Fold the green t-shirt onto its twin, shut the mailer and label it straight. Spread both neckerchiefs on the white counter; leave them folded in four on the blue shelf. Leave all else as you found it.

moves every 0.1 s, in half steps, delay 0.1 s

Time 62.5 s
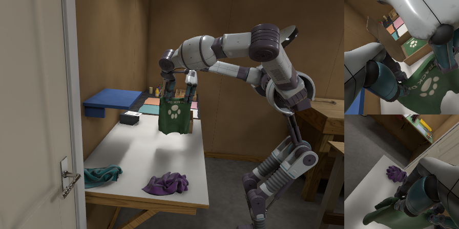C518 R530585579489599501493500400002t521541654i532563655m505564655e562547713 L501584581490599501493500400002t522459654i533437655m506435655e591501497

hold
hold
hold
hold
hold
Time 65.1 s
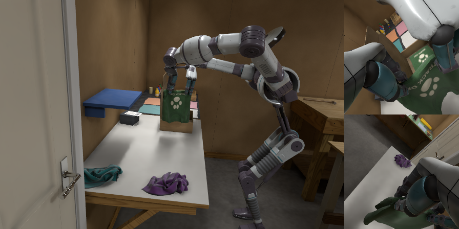C518 R533585629489599501493500400002t521541654i532563655m506564655e566547760 L504584630490599501493500400002t522459654i533437655m506435655e595500544

B500467500
B500469501
B500472501
B500475500
B500479500
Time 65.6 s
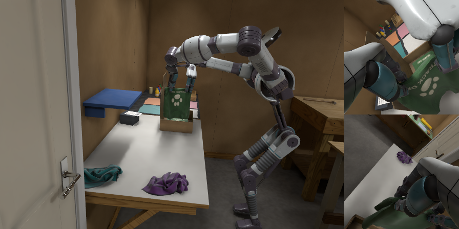C518 R535585645489599501493500400002t521541654i532563655m506564655e567547777 L506584647490599501493500400002t522459654i533437655m506435655e596500561

B500483500
B500487500
B500491500
B500495500
hold
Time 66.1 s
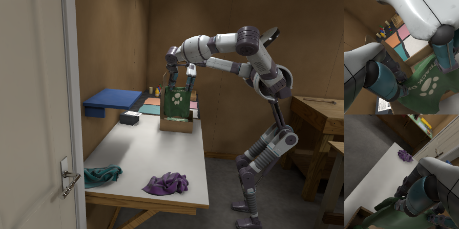C518 R535585652489599501493500400002t521541654i532563655m506564655e567547786 L506584654490599501493500400002t522459654i533437655m506435655e597500570

hold
hold
hold
hold
hold
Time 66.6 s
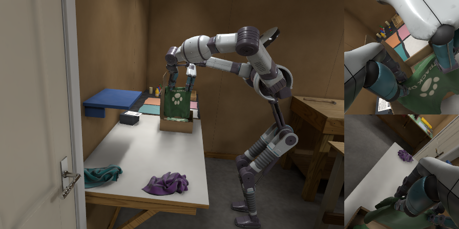C518 R535585652489599501493500400002t521541654i532563655m506564655e567547786 L506584654490599501493500400002t522459654i533437655m506435655e597501570

hold
hold
hold
hold
hold
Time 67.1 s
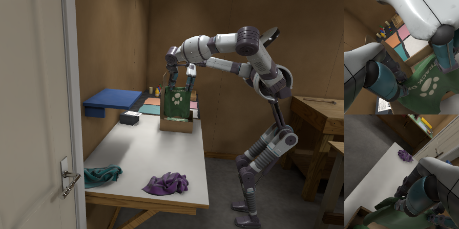C518 R535585652489599501493500400002t521541654i532563655m506564655e567547786 L506584654490599501493500400002t522459654i533437655m506435655e597501570

hold
hold
R500500500 L500500500
hold
hold
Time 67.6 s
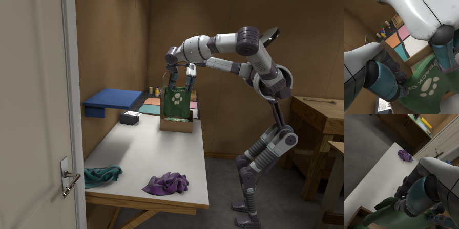C518 R535585652489599501493500400002t521541654i532563655m506564655e567547786 L506584654490599501493500400002t522459654i533437655m506435655e597501570

hold
hold
hold
hold
hold
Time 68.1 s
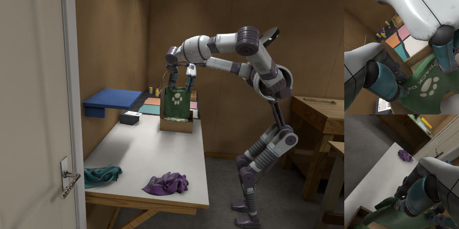C518 R535585652489599501493500400002t521541654i532563655m506564655e567547786 L506584654490599501493500400002t522459654i533437655m506435655e597500570

hold
hold
R500506500 L500506500
R500512500 L500512500
R502520500 L500520500
R502524502 L500524500
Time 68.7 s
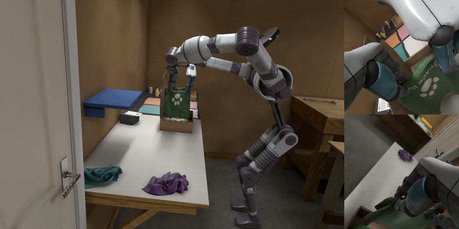C518 R535586652489599501493500400002t521541654i532563655m506564655e567548786 L506585654490599501493500400002t522459654i533437655m506435655e596501570

R502532502 L500532502
R500534502 L500534502
R500536502 L502536504
R502534504e503512510 L502534504
R502532504 L502532504
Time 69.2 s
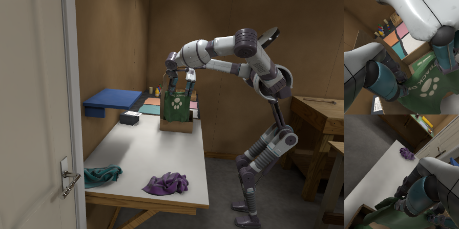C518 R535594653489599501493500400002t521541654i532563655m506564655e567553787 L506593655490600501493500400002t522459654i533437655m506435655e594503570

R500528506 L500530504
R502528506 L500528506
R500524506 L500524506
R500522506 L500520506
R502520506 L501520508
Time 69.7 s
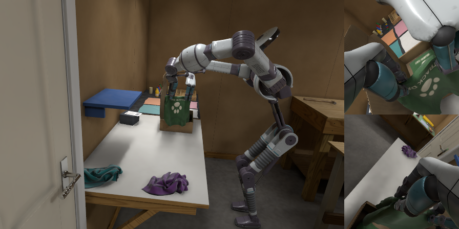C518 R536602654489599501493500400002t521541654i532563655m506564655e567556789 L507601656490599501493500400002t522459654i533437655m506435655e592506571

R503516508 L501518510
R501512512 L501514514e492510503
R501510520 L501510518e490512503
R502510526 L502510524e490512503
R502508530 L502508530e488514503
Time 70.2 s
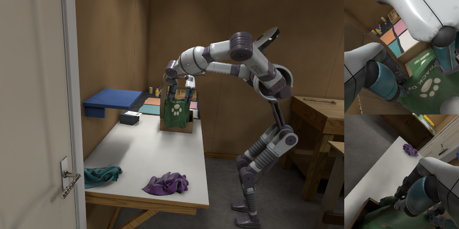C518 R536606657489599501493500400002t521541654i532563655m506564655e568559792 L507605659490600501493500400002t522459654i533437655m506435655e590508572

R504510532 L504510534e486512507
R502508534 L502508534e486516505
R503508536 L503506536e484520505
R502508534 L502508534e484518507
R502508532e514500529 L500508532e487506513
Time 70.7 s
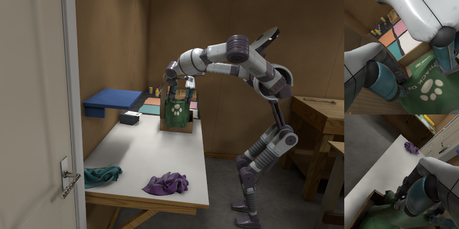C518 R536609665489599501493500400002t521541654i532563655m506564655e572561800 L508608668490600501493500400002t522459654i533437655m506435655e586512573

R502510530e514500527 L502512530e487512509
R502510530 L502512528e486520503
R502514528 L502512526e486518505
R502514526 L500514526e487510511
R502516526 L502516528e487514509
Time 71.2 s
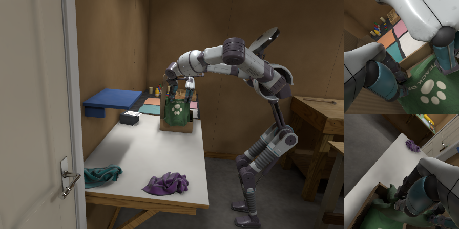C518 R537611673489599500493500400002t521541654i532563655m506564655e576562807 L508610675490600501493500400002t522459654i533437655m506435655e582515576

R502514526 L502514526e486520505
R502514524 L502514522e488520503
R501512518 L501510518e490514505
R501508514 L501508514e493504509
R503506510 L501506510e495500508
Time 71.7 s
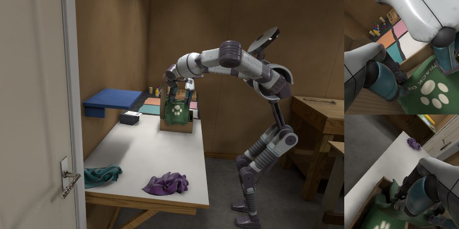C518 R537615679489599500493500400002t521541654i532563655m506564655e579564812 L509614682490600501493500400002t522459654i533437655m506435655e579519578

R502502506 L500502506e498498504
Le500500500
hold
hold
hold
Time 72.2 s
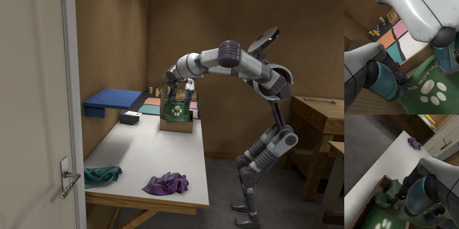C518 R538616681489599501493500400002t521541654i532563655m506564655e580565813 L509615683490599501493500400002t522459654i533437655m506435655e578519579

hold
hold
hold
hold
hold
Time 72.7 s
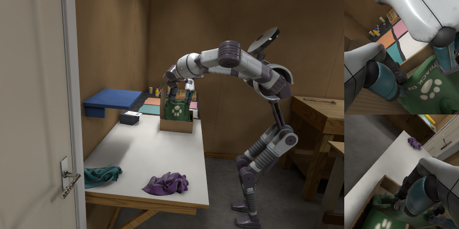C518 R538616681489599501493500400002t521541654i532563655m506564655e580565813 L509615683490599501493500400002t522459654i533437655m506435655e578519579

hold
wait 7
R500502504 L500502504e498508498
R501504510 L501504508e494512500
R501508514 L501508512e492520499
R501508516 L499508516e490518503
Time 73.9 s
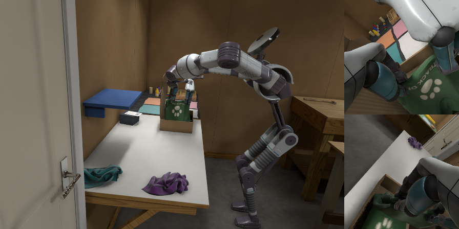C518 R538617682489599501493500400002t521541654i532563655m506564655e580565814 L509615684490599501493500400002t522459654i533437655m506435655e578520579

R501514520 L501514518e489514509
R500514522 L500512524e489504515
R502516526 L502518526e487516511
R502518528 L500520528e486528505
R502522528 L502522528500500502500e483524513
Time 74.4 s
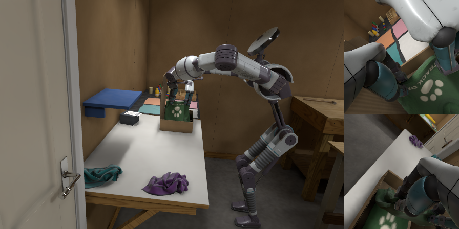C518 R538620688489599501493500400002t521541654i532563655m506564655e583567818 L509619690490600501493500400002t522459654i533437655m506435655e575524581

R502522526 L500522526
R502520526 L502520526
R504522528 L502524524
R504522524 L502524526e485524513
R502524524 L502524522e486534505
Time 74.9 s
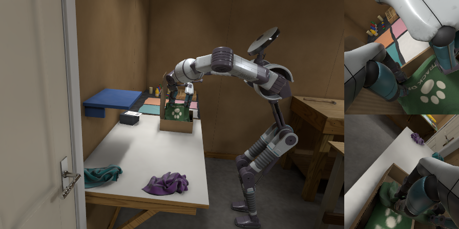C518 R539626695489599501493500400002t521541654i532563655m506564655e588570823 L510625697489599500493500400002t522459654i533437655m506435655e571527586

R502526522 L499524520e486532507
R501524520 L499524520e488528507
R501524520 L502524522e488534505
R502528522 L503528520e488540501
R501528520e511508509 L501528518e490544501
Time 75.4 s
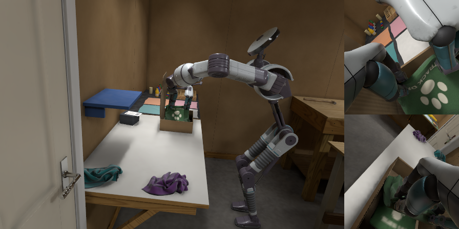C518 R539633700489599501493500400002t521541654i532563655m506564655e592573827 L510632702489599500493500400002t522459654i533437655m506435655e567536588

R501528518 L501530518e490548501
R501528518 L501530518e490548503
R503530518 L501530516e492550501
R503530516 L501528514e494552498
R501524512 L499524512e496546498
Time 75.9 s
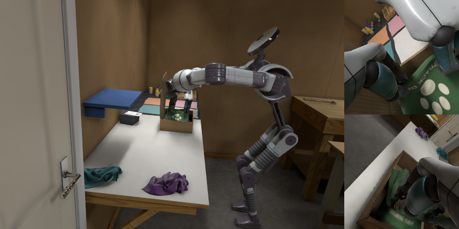C518 R539640705490599501493500400002t521541654i532563655m506564655e595576830 L510639707489599500493500400002t522459654i533437655m506435655e565548588

R501520510 L499522510e496536502
R501518510 L501520508e498530500
R501514508 L500514506e498526500
R502512506 L502514504e500522498
R500504502500502500500
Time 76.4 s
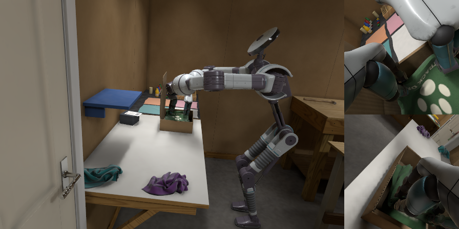C518 R540645707490599501493500400002t521541654i532563655m506564655e597579832 L510645709489599501493500400002t522459654i533437655m506435655e564557589

hold
hold
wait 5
R500504500 L498504502
R498508502 L496508502e498520502
R496510502500498500500 L496510502e498530502
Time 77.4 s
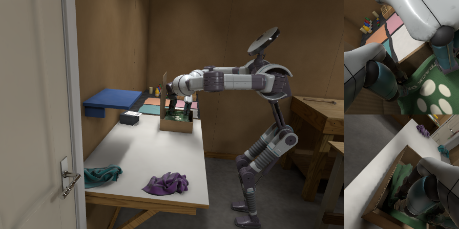C518 R540646708490599501492500400002t521541654i532563655m506564655e597579832 L510645710489599501493500400002t522459654i533437655m506435655e564559589

R496508502 L496510500e502526496
R498504500
hold
hold
hold
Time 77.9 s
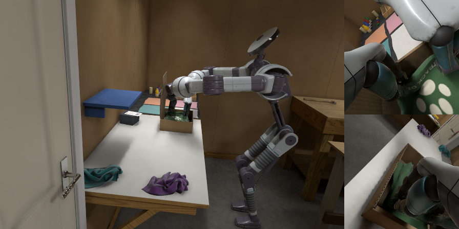C518 R539648708490599501493500400002t521541654i532563655m506564655e597580832 L510647710489599501493500400002t522459654i533437655m506435655e564563589

L500502500500500498500
Rt503527491i497486494m501494496 Lt502473490i496514494m501505496
Rt501511496i498502498m500505498 Lt501489496i498499498m500495499
Rt500498499i499514501m500513500 Lt500503499i498488500m500487500
Rt500495499i500516500m500514500 Lt500506499i499486500m500488500
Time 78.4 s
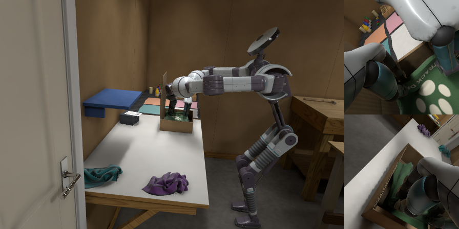C518 R539648708490599501493500400005t521543653i530567655m506569654e597580832 L510647710490600501493500400004t521457653i531433655m506430654e564563589

Rt500493500i500513499m500511500 Lt500508500i499486499m500490500
Ri500506499m500504500 Li499493499m500496500
Rt501499500i500501499 Lt500501500i500499499m500499500
Ri500498500m500499500
Rt501503500i500499500 Lm500500501
Rt500507499i500498500
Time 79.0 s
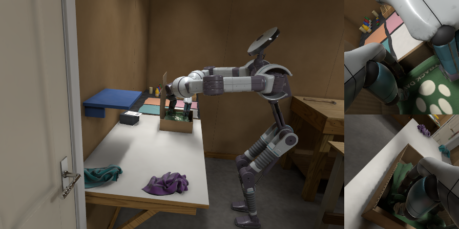C518 R539648708490599501493500400023t522537653i530580654m506580654e597580832 L510647710490599501493500400023t521463653i530420654m506421654e564563589

Rt501510498i500496499m500498499
Rt500498500i500500501m500499500
Li500500501
R500498500i500502501 L500498500
R502494500 L500494502
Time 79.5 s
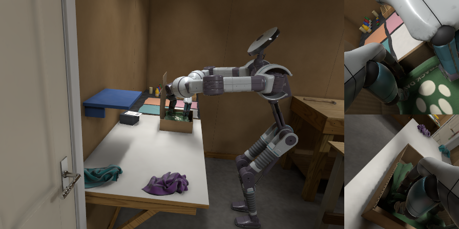C518 R539648708490599501493500400020t522539652i530579655m506579654e597580832 L510647710490599501493500400022t521463653i530420655m506420655e564563589

R502490498 L500490502
R502486498 L502488500
R502482498 L502484498e500480500
R502480498 L502482498e502472498
R502476500 L502476500e502476498
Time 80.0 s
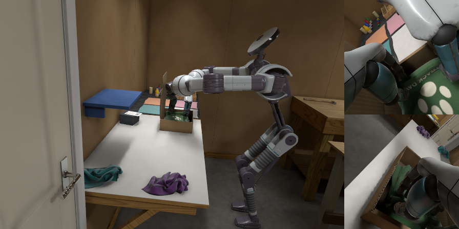C518 R539644707489599501493500400022t522537653i530579655m506579654e597579832 L510644710490599501493500400022t521463653i530420655m506420655e564561589

R502474500 L504476498500502500500e502480498
R504472500 L502474498e502482498
R504470498 L502470498e505484492
R502468500 L504470496
R500466500 L504468494
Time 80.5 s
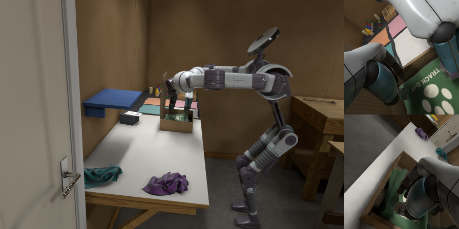C518 R540637707490599501493500400022t522537653i530579655m506579654e597575832 L511637709490599501492500400022t521463653i530420655m506420655e564556588

R500468502 L503468492
R500468504 L503468490
R500468506 L505470484500500500500
R501468508 L504470478e514490475
R501468512 L502468472e514494475
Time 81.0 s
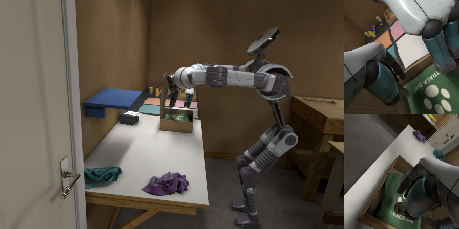C518 R540628708489599501493500400022t522537653i530579655m506579654e597572833 L512628706489599501492500400022t521463653i530420655m506420655e566551585

R501468516 L504470468
R499468518 L503468464
R499470520 L505470458
R500468522e513480513 L503468454
R500468524 L502468450
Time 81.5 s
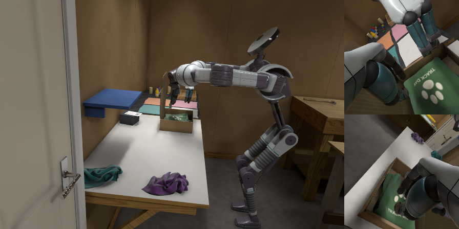C518 R540620713489599500493500400022t522537653i530579655m506579654e600569836 L513620697489599501492500400022t521463653i530420655m506420655e571548577

R500468526 L504468446e527496462
R498468528 L504468442e531498458
R498468530 L504470440e533486460
R500474532 L504472440e534470464
R498470530 L502468444
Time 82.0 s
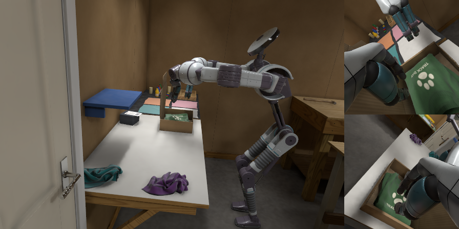C518 R540612720489599500493500400022t522537653i530579655m506579654e604565840 L514612682489599501492500400022t521463653i530420655m506420655e579546566

R500478528 L504476448
R498478524 L503478452
R497482520 L501482456
R499486518 L501484464
R499488514 L502488472e515506483
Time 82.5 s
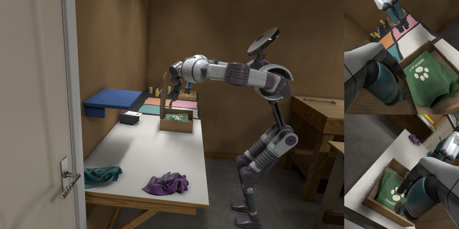C518 R540606727489599500493500400022t522537653i530579655m506579654e609563843 L514606669489599501492501400022t521463653i530420655m506420655e587542558

R499492510 L503492480
hold
R500502502
hold
hold
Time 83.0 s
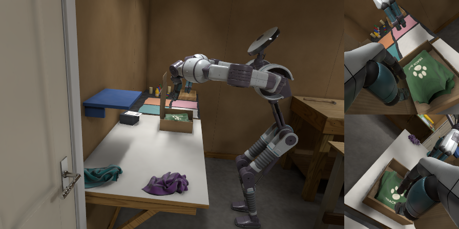C518 R540604729490599501493500400022t522537653i530579655m506579654e610562844 L515604665490599501492500400022t521463653i530420655m506420655e589542556

hold
R496494502500498502500t500498500i500501499m500502500 L499494490500502502500t500502501i500499500m500499500
R490488507500494502500t500494500i500505499m500505500 L499488480500506504500t500505501i500495500m500495500
R485484511500490504500t500491501i500508500m500508501 L498482472502510504500t500508500i500492499m500492499
R481480511498488504500i500507500m500507500 L498480466502514504500t500507500i500493500
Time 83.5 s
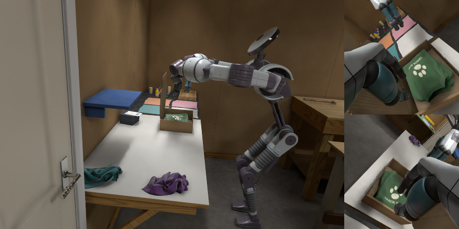C518 R538603730488599500496500400028t522534653i530582654m506582654e610562844 L515603663488599502489500401029t521466654i530417655m506417655e590542555

R475476514498484506500i500504500 L495478456502516506500i500496500m500496500
R471472518499482508500t500498500 L495474452502518506500e517508483
R469470520499478508500 L494470446503520508500e517512483
R467466520499476508500e487492491 L494466444503522508500
R465468518499474510500e483492487 L490468443503524510500
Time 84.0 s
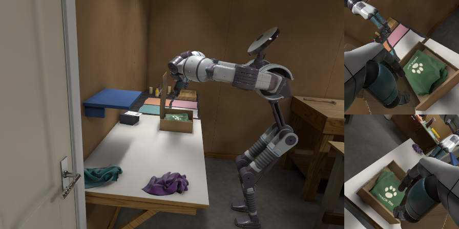C518 R531596734482598496513498401040t521528653i530588654m506588654e608562842 L513596651482598507473502404040t521472653i530412655m506412655e595544550

R461466521499474512500e483492487 L488466445503526510500
R463472521499474510500 L488474449501528510500
R463472517499474510500 L489474457501528510500
R465480515499472510500 L487478465503528508500
R467486512499472510500 L486484473503526508500
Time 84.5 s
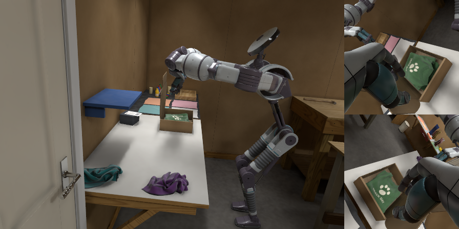C518 R521588739474596488537499407040t521528653i530588654m506588654e603561839 L510588638476596516450501413040t521472653i530412655m506412655e598545547

R469490508499474508500 L487490483503526508500
R468492506498474506500 L487494493500528506500
R468496504500472504500e470496470 L486498499500528504500
R468500504500470502500e463492464 L482498501500528502500e468484532
R470498502500470500500 L480500501498530500500
